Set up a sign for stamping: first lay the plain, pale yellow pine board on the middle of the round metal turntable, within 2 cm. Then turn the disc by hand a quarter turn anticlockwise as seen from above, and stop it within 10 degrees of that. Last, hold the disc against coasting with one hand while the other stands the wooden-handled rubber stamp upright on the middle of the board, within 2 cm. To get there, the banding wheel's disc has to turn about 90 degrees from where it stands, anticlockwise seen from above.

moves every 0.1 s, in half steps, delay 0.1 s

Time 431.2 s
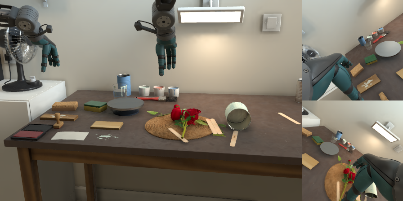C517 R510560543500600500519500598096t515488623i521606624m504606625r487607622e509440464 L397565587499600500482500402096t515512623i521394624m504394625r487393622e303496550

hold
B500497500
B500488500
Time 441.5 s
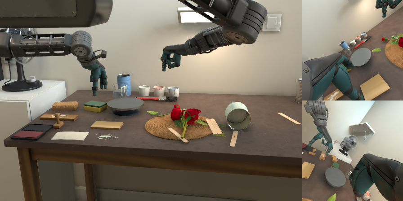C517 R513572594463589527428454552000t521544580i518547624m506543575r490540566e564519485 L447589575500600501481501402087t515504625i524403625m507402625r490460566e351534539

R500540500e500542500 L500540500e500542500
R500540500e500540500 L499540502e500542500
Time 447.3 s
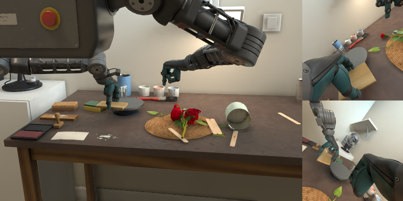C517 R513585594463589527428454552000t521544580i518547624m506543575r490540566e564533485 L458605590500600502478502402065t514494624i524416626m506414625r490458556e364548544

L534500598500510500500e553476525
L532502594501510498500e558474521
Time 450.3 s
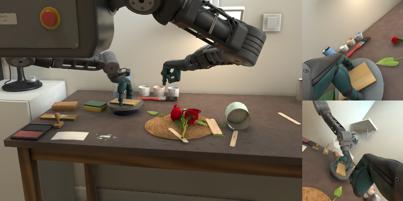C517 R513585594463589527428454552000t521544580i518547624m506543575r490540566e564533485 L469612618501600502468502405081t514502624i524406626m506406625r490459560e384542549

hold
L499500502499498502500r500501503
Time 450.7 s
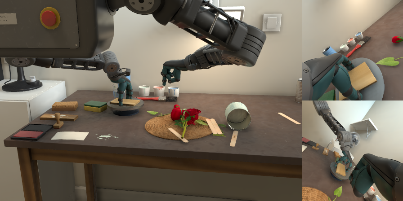C517 R513585594463589527428454552000t521544580i518547624m506543575r490540566e564533485 L468612618500600501468501405081t514501624i524406626m506406625r490460565e384542549

hold
L501498498t501501500i500498500m500498500
R487504502 L500480497
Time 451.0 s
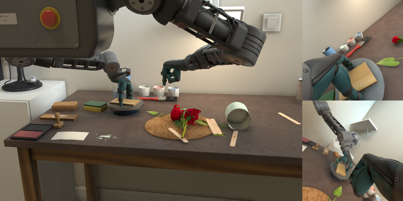C517 R513585594463589527428454552000t521544580i518547624m506543575r490540566e564533485 L469612618500600501468501405081t514501624i524406626m506406625r490460566e384542549

R473508506 L497460497
R451512511 L475446489500498500500
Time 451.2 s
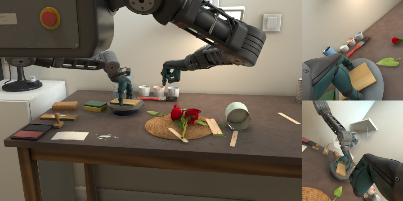C517 R512586594463589527428455552000t521544580i518547624m506543575r490540566e564533485 L469610618500600501468501405083t515502624i524404626m506404625r490460566e383541549

R434516512 L451446474500496500500t500494500i500504500m500505500
R423520513 L425464459499494502500t500487500i500511500m500512500
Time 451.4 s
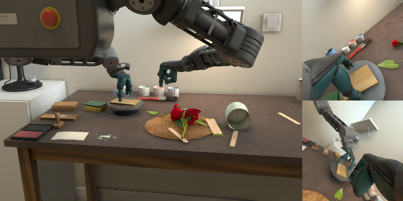C517 R506587595463589527428454552000t521544580i518547624m506543575r490540566e562535488 L466603617500600502469502405084t515502624i524404626m507404625r490460566e375541550

R419522514e475516532 L411486447499492502500t500487500i500511500m500512500e398506486
R417522516e473514535 L404496443500492500500t500488500i500511500m500512500e395504478
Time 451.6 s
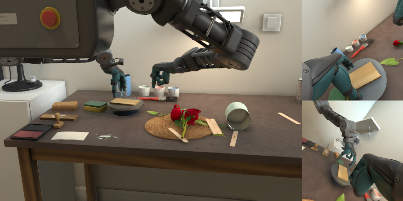C517 R500589596463589526428454552000t521544580i518547624m506543575r490540566e560537490 L460600613500600502471502404073t515497624i524408626m506409625r490460566e370541550

R419522517e470516535 L402498442498492499500t500496500i500511500m500506500e396502471
R419524514e467518535 L402498442497492500500t500496500i499502500m500502500e400498466
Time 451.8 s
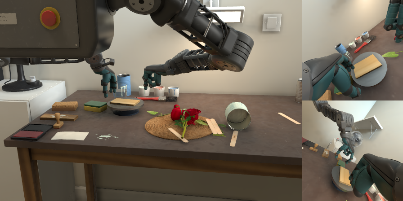C517 R489592598463589526428455552000t521544580i518547624m506543575r490540566e556539495 L447599606500600502474502403055t515488624i524417626m506418625r490460566e353542546

R419522514e466516536 L402498442499492502500t500499500i500503500m500503500e405492463
R420520516e463514537 L404498443499490502500t500497500i500503500m500504500
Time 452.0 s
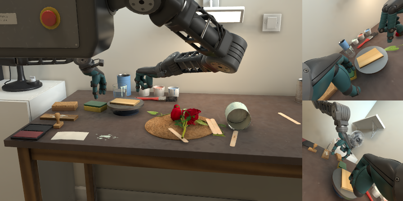C517 R480594600463589526428455552000t521544580i518547624m506543575r490540566e552541499 L437599599500600501477502403052t515486624i524420626m506419625r490460566e342541542

R420522516e460514537 L404498443497490500500i500502500m500501500
R424526514e457516534 L404496443497492500500t500489499i499506499m500505499r500500498
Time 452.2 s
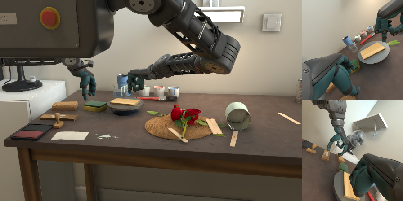C517 R474596601463589526428455552000t521544580i518547624m506543575r490540566e550542501 L429599595500600502480502402049t515486624i524421626m506421625r490460566e337540540

R433532513e455520527 L401496443499492502500t500497500i500502500m500501500r500500501
R452540509e459524517 L404496443499492502500t500490499i500506499m500506499r500500499
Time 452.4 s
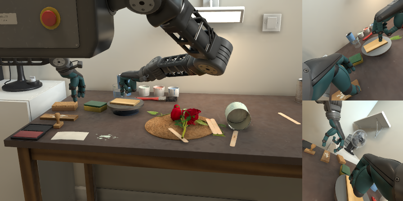C517 R466599603463589526428455552000t521544580i518547624m506543575r490540566e545543505 L419598589500600501483501401045t515483624i524423625m506422625r490460565e328538534

R473548503e464526505 L408498444498492499500t500504500i500498500m500499500r500500501
R489544501 L426498454498494499500i500498500
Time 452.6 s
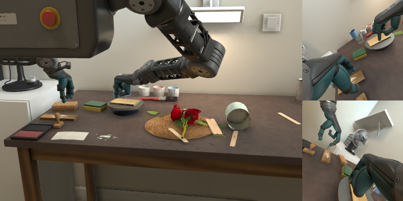C517 R460603604463589526428454552000t521544580i518547624m506543575r490540566e541546507 L408598583500600501486501401039t515479624i524426625m506425625r490460565e319533529

R497534500 L448498468499496502500m500498501
R502518501 L475500486m500499501
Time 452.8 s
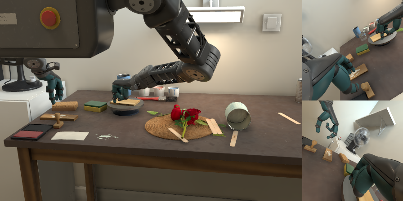C517 R458608604463589526428454552000t521544580i518547624m506543575r490540566e536549507 L398597576501600501489501401042t515481624i524424625m506424624r490460566e310527522

L493500496500498500500
R502500501
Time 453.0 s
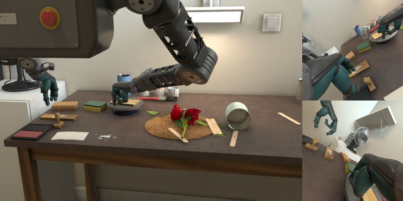C517 R458610604463589526428454552000t521544580i518547624m506543575r490540566e536550506 L396597576500600500489500401044t515483624i524424625m506424625r490460566e309526521

L500500500
R500500500
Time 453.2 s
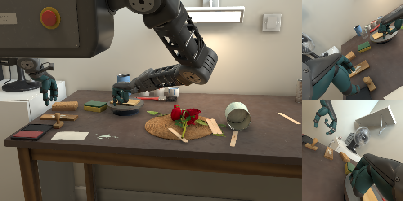C517 R459610604463589527428454552000t521544580i518547624m506543575r490540566e536550506 L396597575500600501490501401044t515483624i524424625m506423625r490460566e309526521

R500504500
R500508500
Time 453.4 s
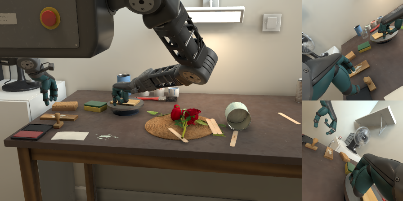C517 R459610604463589527428454552000t521544580i518547624m506543575r490540566e536550506 L396597575500600501490501401044t515483624i524424625m506423625r490460566e309526521

R500510500
R500510500
